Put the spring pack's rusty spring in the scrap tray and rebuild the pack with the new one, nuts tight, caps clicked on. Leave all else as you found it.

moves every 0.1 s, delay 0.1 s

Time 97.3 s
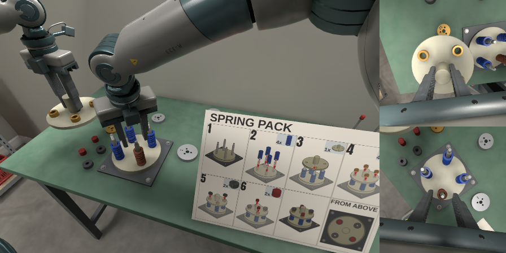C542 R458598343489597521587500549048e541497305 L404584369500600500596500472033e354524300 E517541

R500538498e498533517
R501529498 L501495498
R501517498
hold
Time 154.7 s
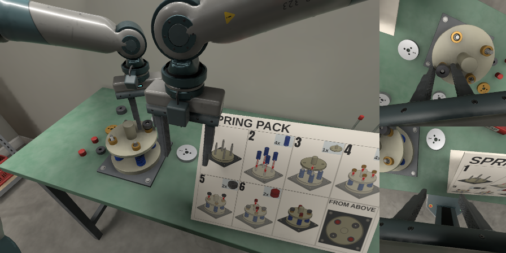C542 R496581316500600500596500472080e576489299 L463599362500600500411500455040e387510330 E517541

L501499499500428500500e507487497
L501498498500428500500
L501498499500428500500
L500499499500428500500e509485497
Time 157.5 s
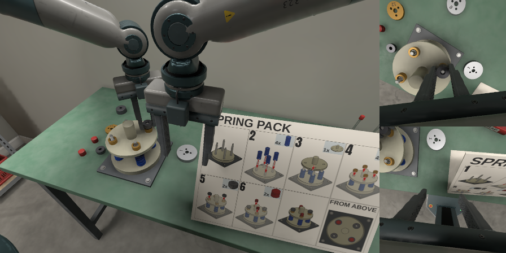C542 R496581316500600500596500472080e576489299 L463598362500600500598500521030e394497326 E517541

L500499498500570500500
L500499498500569500500
L500499498500569500500e494513505
L500499498500569500500
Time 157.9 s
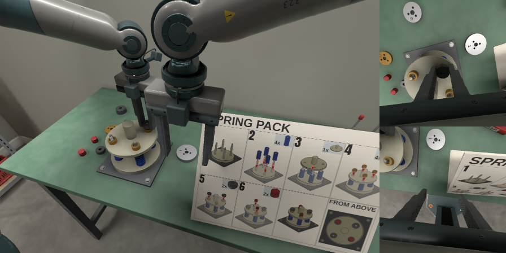C542 R496581316500600500596500472080e576489299 L463599362500600501583500445030e390503328 E517541

L499499498500569500500
L499499498500570500500
L499499499500570501500e494516505
L499499499500571501500
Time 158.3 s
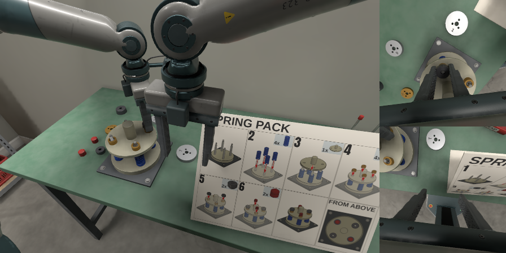C542 R496581316500600500596500472080e575489299 L463599362500600500529500404030e388506329 E517541

L499499499500571501500
L498499499500571501500e496515505
L498499500500570501500
L498499500500570501500
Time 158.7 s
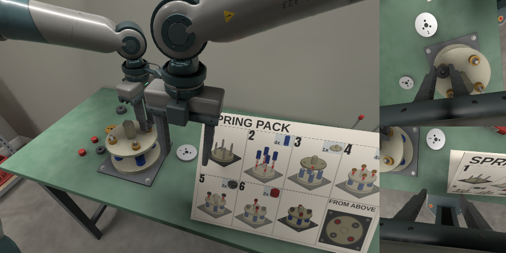C542 R496581316500600500596500472080e575489299 L463599362501600500442500419030e386512331 E517541

L499499500500570501500e498513505
L499499500501571501500
L499499501501567501500
L499499501501560500500e503493499
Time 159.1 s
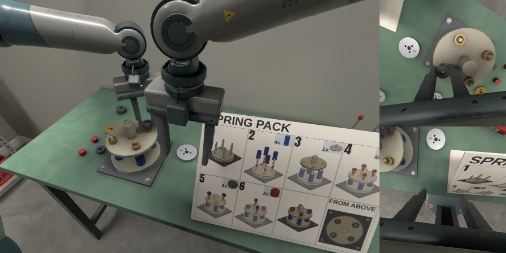C542 R496581316500600500596500472080e576489299 L463599362500600500403500475030e385515331 E517541

L500499501501550500500e507486498
L500499501501541500500
L500499501501532500500
L500499501501525500500
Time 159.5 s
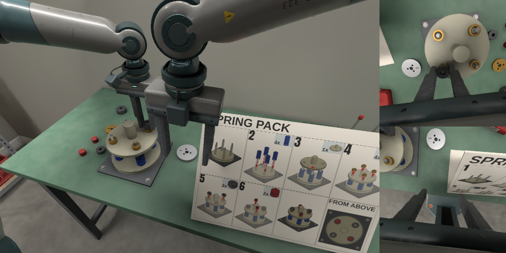C542 R496581316500600500596500472080e576489300 L463599362500600499405500531030e386513331 E517541

L500499501501518500500
hold
hold
hold
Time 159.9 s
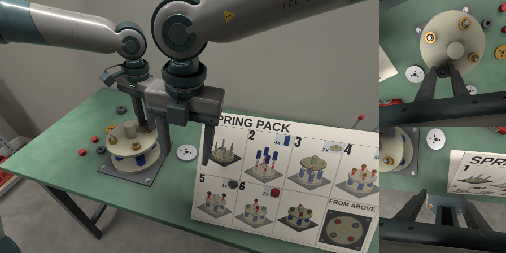C542 R496581316500600500596500472080e576489300 L463599362500600500412500548030e386513331 E517541

hold
L501499499500500500500
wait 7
L501499499500500500514
L501499499500500500512
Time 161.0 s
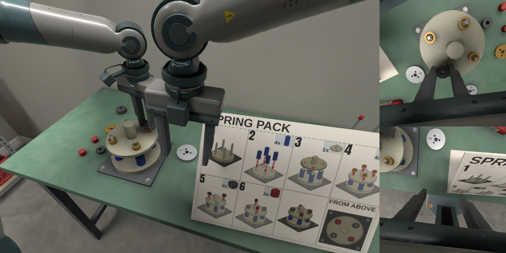C542 R496581316500600500596500472080e576489299 L463599362500600499413500549030e386513331 E517541

hold
hold
L500497498
L500489499501501500500
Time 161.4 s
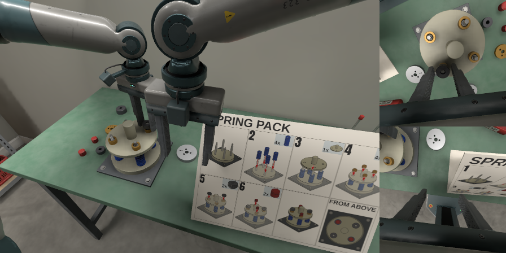C542 R496581316500600500596500472080e576489299 L463599362500600499413500549042e386513331 E517541

L499478500
L493464500
L485456499
L475461498500494500500
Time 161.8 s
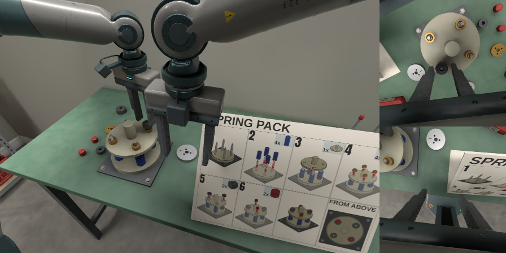C542 R496581316500600500596500472080e576489299 L462591362500600500413500549042e385510329 E517541

L466474497500488500503
L462487497500482500500e472509481
L461496497500479501500
L463500497500477501500
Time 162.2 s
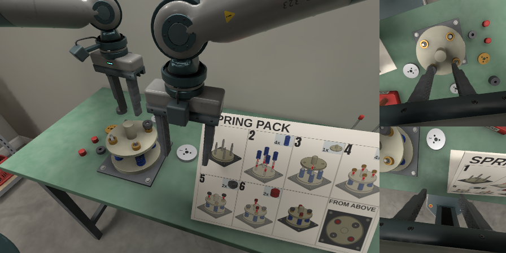C542 R496581316500600500596500472080e576489299 L451583362501600500407501537045e377509322 E517541

L463502497500476501500
L464504496500476500500
L463506496500477500503
L464509497500477501500
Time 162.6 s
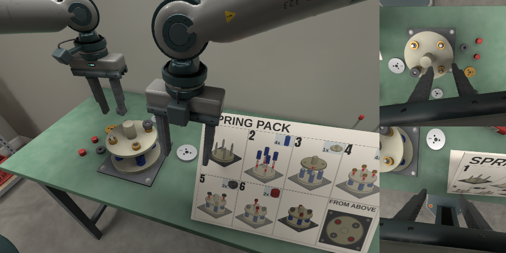C542 R496581316500600500596500472080e576489299 L438584361501600500401501511045e368514315 E517541

L465511498500477501503
L467514497500477501500
L468518497500477500500e481525486
L468529497500482500500e480530486
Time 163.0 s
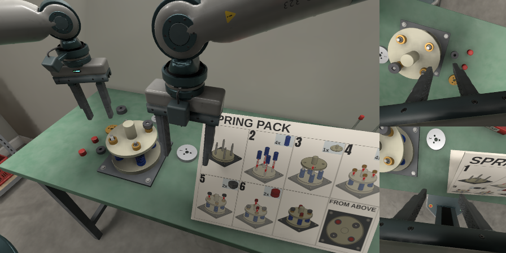C542 R496581316500600500596500472080e576489299 L425589361500600500402500481050e358522307 E517541

L469541497500489500500e481534487
L475552497500495501500e486532492
L484557498
L493553498
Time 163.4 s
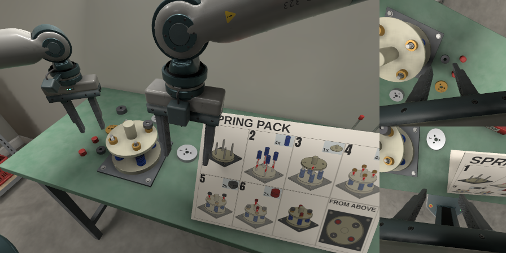C542 R496581316500600500596500472080e576489300 L417602360500600500404500471050e354530304 E517541

L498547499
L500537499
L500529498500498500500
L501518499501481500500
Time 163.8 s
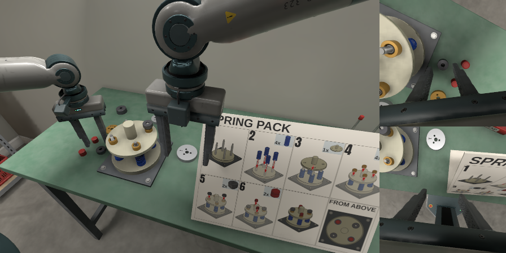C542 R496581316500600500596500472080e576489299 L416619360500600500404500471050e353536305 E517541

L501509499501460500500
L501502499501443500500e500503501
L501499499500436499500
L500498498500434499500
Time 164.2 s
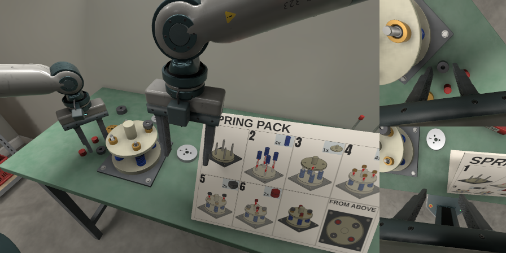C542 R496581316500600500596500472080e576489299 L416622360500600500426500433050e353536305 E517541

L500498499500433500500
L501498499500433500500
L501499499500433500500e502498502
L501499499500433500500
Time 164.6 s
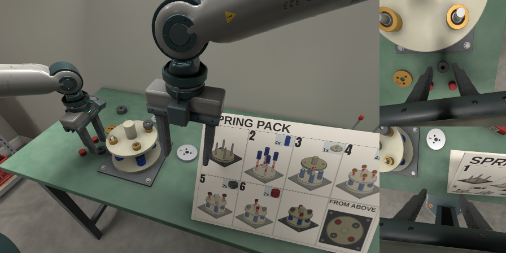C542 R496581316500600500596500472080e576489299 L416622360500600500493500400050e353536305 E517541

L500499498500434500500
L500498498500434500500e502499502
L500498498500434500500
L501499499500433500500
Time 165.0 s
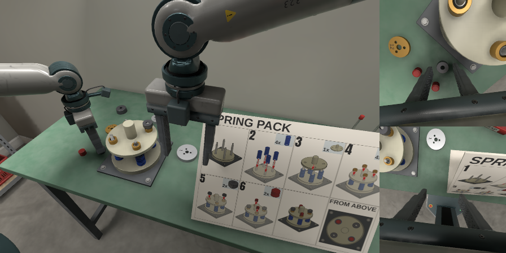C542 R496581316500600500596500472080e576489299 L416621360500600500571500429050e353535305 E517541

L501499499500433500500e501500502
L501499499500433500500
L500499499500433500500
L500499499500433500500
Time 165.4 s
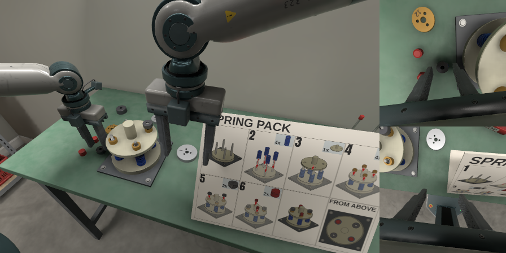C542 R496581316500600500596500472080e576489299 L416622360500600500600500498050e353535305 E517541

L501498499500433500500e500500501
L501498499500434500500
L501498499500434500500
L500499498500433500500
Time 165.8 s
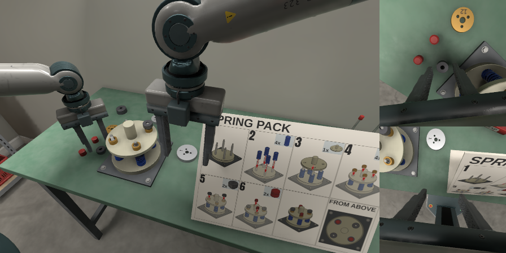C542 R496581316500600500596500472080e576489299 L416622360500600500579500561050e353535305 E517541

L500499498500435500500
L500499498500452500500
hold
L501499499
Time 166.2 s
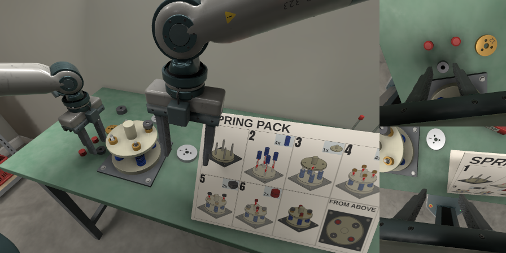C542 R496581316500600500596500472080e576489299 L416622360500600500525500597050e354534306 E517541

L501499499501498500500
hold
hold
L501498499500500500500
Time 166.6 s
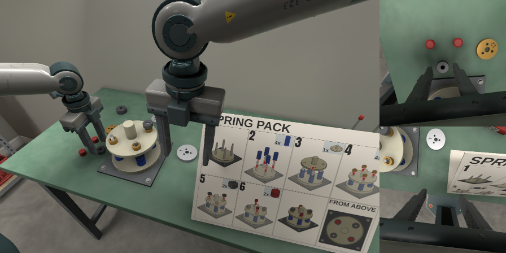C542 R496581316500600500596500472080e576489299 L416622360500600500521500598050e354534305 E517541

hold
hold
L500507499500500500497
L500514499500500500495e501507504
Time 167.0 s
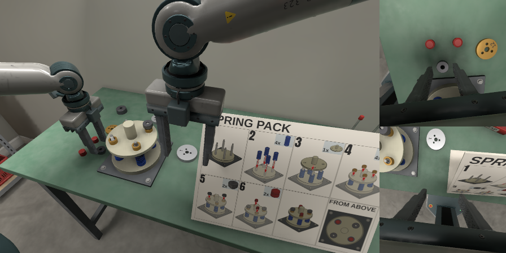C542 R496581316500600500596500472080e576489299 L416622360500600500521500598046e354534306 E517541

L500519499e502506505
L500517499e502506505
L501511499
hold
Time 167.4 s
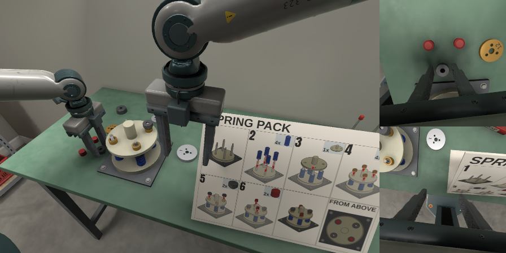C542 R496581316500600500596500472080e576489299 L416628360500600500521500598045e354535307 E517541

hold
L500499499500500500460
L500498499500500500460
L500499499500500500460
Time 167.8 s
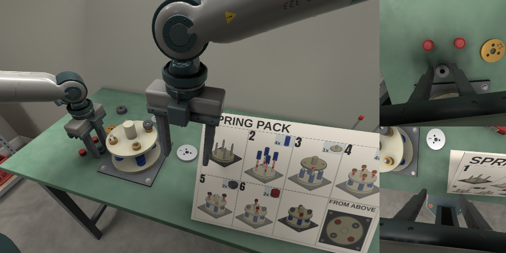C542 R496581316500600500596500472080e576489299 L416629360500600500521500598032e354536307 E517541

L501498499500500500490
L501498499500500500490
L501498499500500500490
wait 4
L500489498
L500477498
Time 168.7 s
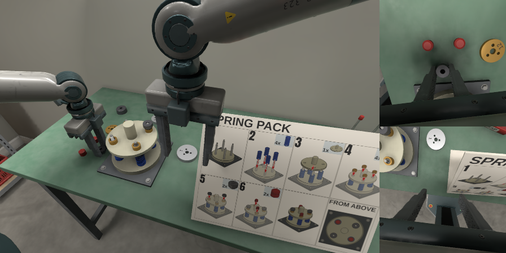C542 R496581316500600500596500472080e576489299 L416629360500600500521500598030e354536307 E517541

L501461499
L502449498
L504439497
L508435495e502482496
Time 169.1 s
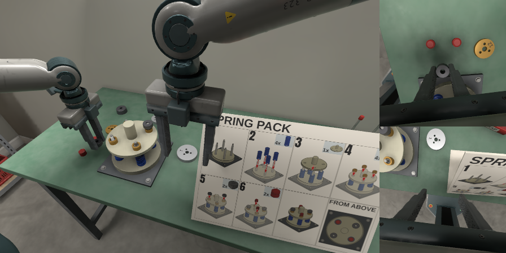C542 R496581316500600500596500472080e576489299 L416616360500600500521500598030e353534305 E517541

L516437490e506478500
L526442485e511474505
L536454480
L542466476
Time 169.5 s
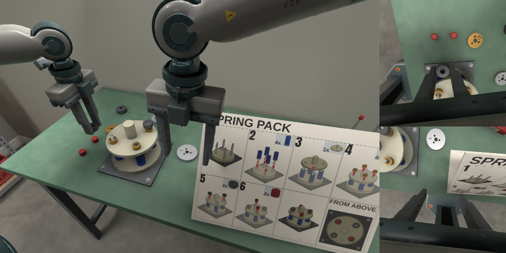C542 R496581316500600500596500472080e576489299 L421596357500600500520500598030e355527304 E517541

L542479476
L538489478
L528500484
L518507489
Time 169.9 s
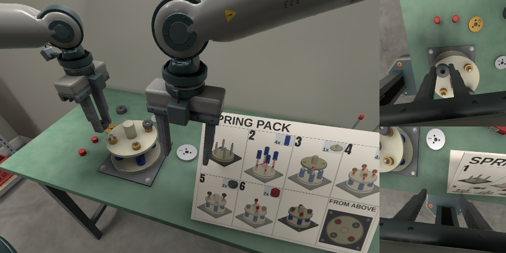C542 R496581316500600500596500472080e576489299 L434589350499600500521500598030e361516308 E517541

L509508494
hold
hold
hold
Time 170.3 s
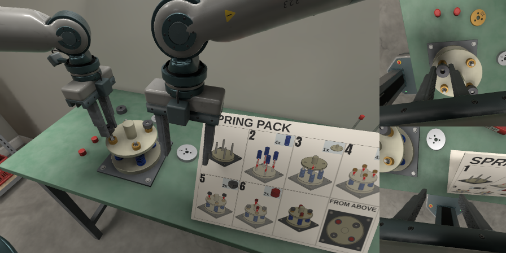C542 R496581316500600500596500472080e576489299 L438592349500600500521500598030e363514309 E517541

hold
L501503498
L501508498
L501511497
L501511498e499508504
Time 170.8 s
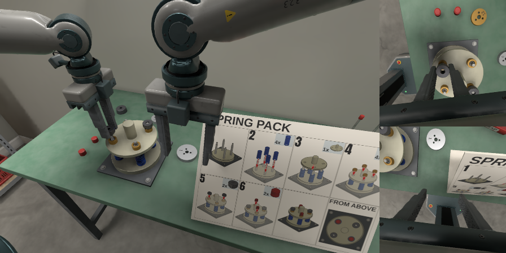C542 R496581316500600500596500472080e576489299 L438594348500600500521501598030e363515310 E517541

L501510498501500500500
L500509499
L500506499
hold
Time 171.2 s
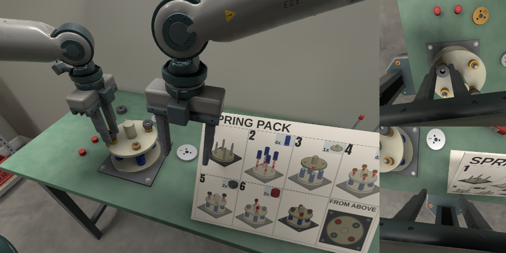C542 R496581316500600500596500472080e576489299 L438597348500600500521500598030e363517311 E517541

hold
hold
L500501498500523500500
L500501498500545500500
L500501498500564500500e498509503
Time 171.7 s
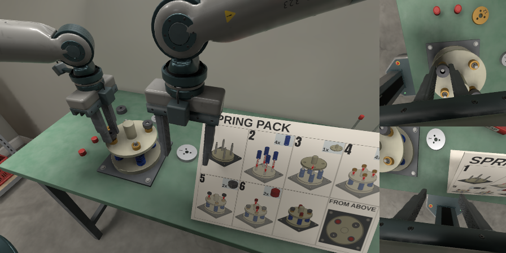C542 R496581316500600500596500472080e576489299 L438597349500600500525500597030e363517311 E517541

L500501498500570500500
L500501499500571500500
L501501499500572500500e499508503
L501501499500572500500
